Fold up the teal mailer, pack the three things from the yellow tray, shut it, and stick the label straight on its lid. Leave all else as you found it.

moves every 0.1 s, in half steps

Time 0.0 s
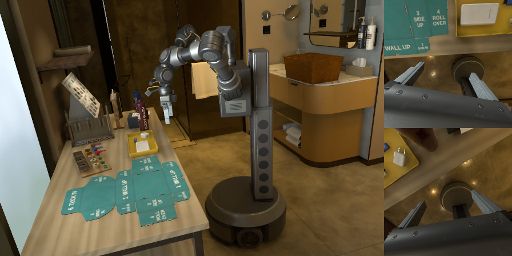C521 R451627686500600500505500600110e490528735 L463617589500600500505500600110e519533563

hold
E493502
E473506
E444511
E412518
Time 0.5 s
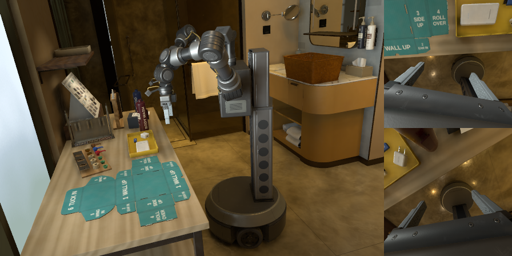C521 R451627686500600500505500600110e490528735 L463617589500600500505500600110e519533563

E382524
E359529
E343532
E336534
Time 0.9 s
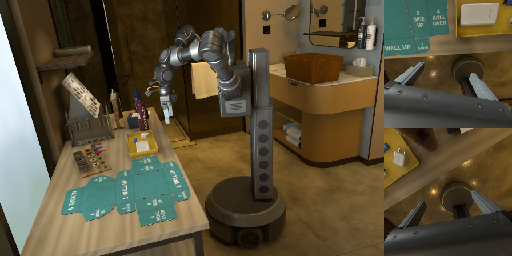C521 R451627686500600500505500600110e490528735 L463617589500600500505500600110e519533563

E339534
E351531
E372527
E400521
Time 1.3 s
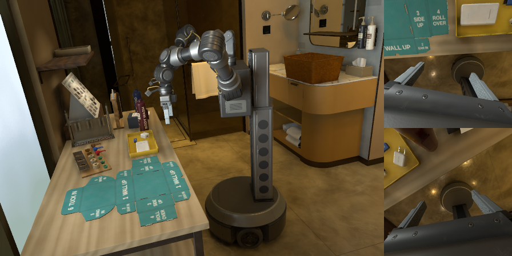C521 R451627686500600500505500600110e490528735 L463617589500600500505500600110e519533563

E433514
hold
hold
hold
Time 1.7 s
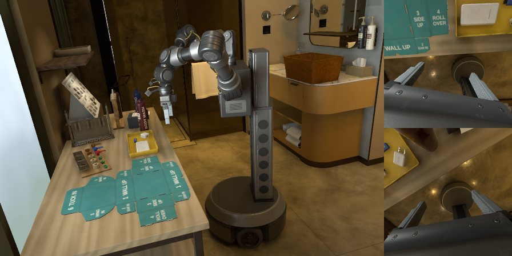C521 R451627686500600500505500600110e490528735 L463617589500600500505500600110e519533563

hold
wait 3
R500498500 L500498500
R500492500e500494500 L500492500e500494500
R500484500e500484500 L500484500e500484500
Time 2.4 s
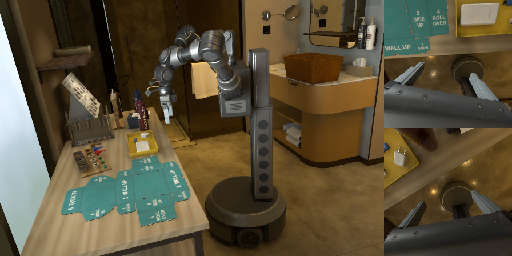C521 R451626686500600500505500600110e490528735 L463617589500600500505500600110e519533563

R500476500e500476500 L501476502e500476500
R501470502e500468500 L501470502e500468500
R501462502e500462500 L501462502e500462500
R501454502e501454502 L500452500e500454500
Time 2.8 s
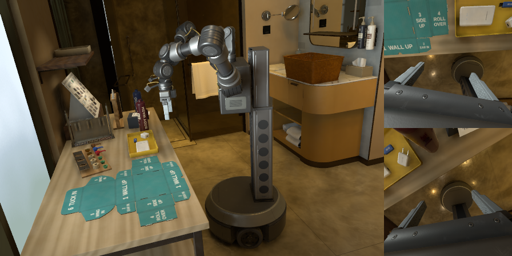C521 R451621687500600500505500600110e490522735 L463611589500600500505500600110e519527563

R500446500e503450501 L500446500e501450502
R500442500e503448501 L500442500e504448502
R500444500e503450501 L500444500e502448503
R500452500e500454500 L500452500e501452502
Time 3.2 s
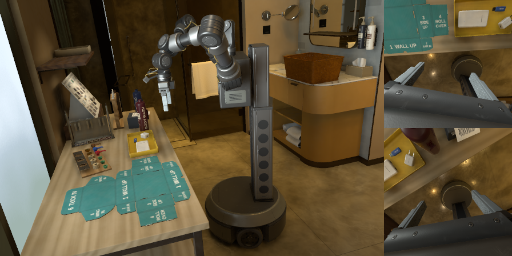C521 R451610687500600500505500600110e491512735 L463600589500600500505500600110e520517564

R500456500e500454500 L500456500e500454500
R500456500e500454500 L500456500e499454498
R501454502e500452500 L501452502e499454498
R501452502e500452500 L501452502e500452500
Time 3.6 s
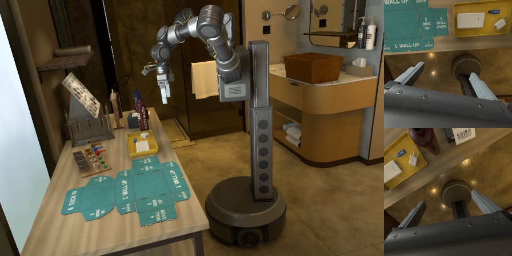C521 R451601686500600500505500600110e491503735 L463591589500600500505500600110e520508564

R500454500e500454500 L501454502e500454500
R500452500e500454500 L500454500e500454500
R500454500e500454500 L500454500e500454500
R500454500e498454501 L500454500e500454500
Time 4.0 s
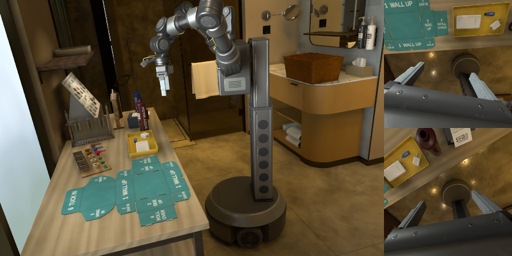C521 R451592686500600500505500600110e491494735 L463582589500600500505500600110e520499564

R500454500e500454500 L500452500e500454500
R500454500e500454500 L500454500e500454500
R501454502e500454500 L500454500e500454500
R501456502e500456500 L501456502e499456498
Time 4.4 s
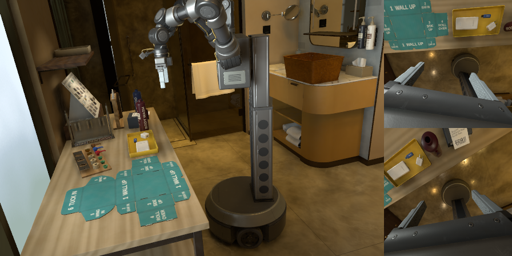C521 R451583686500600500505500600110e491485735 L463573589500600500505500600110e520490564

R500458500e500456500 L501456502e499456498
R500454500e500454500 L500454500e500454500
R500454500e500454500 L500454500e500454500
R500452500e501452502 L500452500e500452500
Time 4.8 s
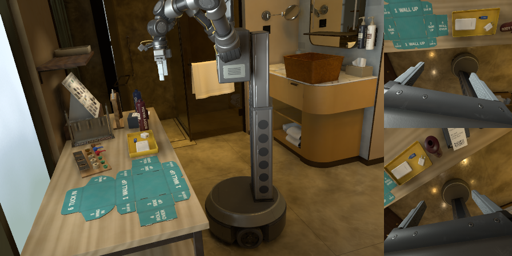C521 R451574686500600500505500600110e491476735 L463564589500600500505500600110e520481564

R501452502e500454500 L501452502e500452500
R500452500e500452500 L500452500e500452500
R500452500e500452500 L500452500e500452500
R500454500e500452500 L500454500e500454500
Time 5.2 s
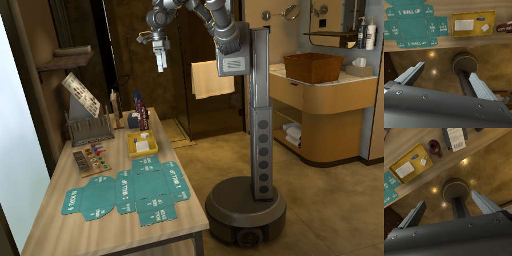C521 R451565686500600500505500600110e491467735 L463555589500600500505500600110e520472564

R501456502e500454500 L500456500e500454500
R501454502e500454500 L501454502e500454500
R500454500e500454500 L501454502e500454500
R500452500e500454500 L501452502e500454500
